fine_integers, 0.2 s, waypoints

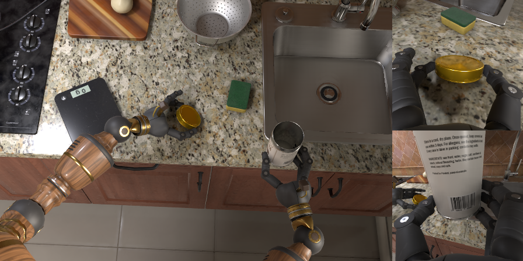R 777 71 175, 50 87 0, 87 -50 0, 70, tips 0 -44 145, 23 43 147, 0 44 147, -23 19 143. L 704 372 32, 85 -27 -45, -31 -95 0, 79, tips 0 52 145, 23 -77 145, 0 -45 147, -23 -78 145. Camera 283 -82 1379, 28 27 -92, 73 -68 2
77701,7055,17459,-15829,-9137,-15873,6988,0,-4399,14464,2303,4303,14666,0,4359,14667,-2303,1898,14336,70372,37181,3212,25211,-3976,15448,7928,0,5189,14508,2303,-7713,14524,0,-4509,14652,-2303,-7781,14506

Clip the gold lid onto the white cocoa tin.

77657,7050,17532,-15825,-9135,-15877,5497,0,-1194,13764,2303,1608,14169,0,1629,14251,-2303,1864,14324,69948,37321,2967,26133,-4106,14070,6384,0,4689,14508,2303,-7715,14520,0,-3609,14552,-2303,-7817,14458
